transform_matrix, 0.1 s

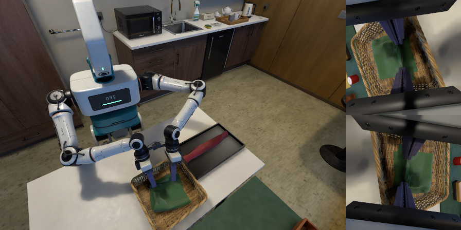R 536 73 815, 42 9 -90, 90 -10 41, 2. L 548 177 815, 39 -13 -91, -91 9 -41, 3. Base. Camera 903 -22 1651, -64 33 -69, 43 90 3
right matrix: 0.055 0.905 0.422 0.536 0.990 -0.104 0.093 0.073 0.128 0.413 -0.902 0.815; gripper: 0.002
left matrix: -0.140 -0.908 0.395 0.548 -0.987 0.095 -0.132 0.177 0.083 -0.408 -0.909 0.815; gripper: 0.003
base: 0.000 0.000 0.000

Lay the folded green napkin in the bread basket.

right matrix: 0.056 0.907 0.416 0.536 0.990 -0.104 0.093 0.073 0.127 0.407 -0.904 0.814; gripper: 0.024
left matrix: -0.141 -0.910 0.389 0.548 -0.987 0.096 -0.132 0.177 0.083 -0.403 -0.912 0.814; gripper: 0.024
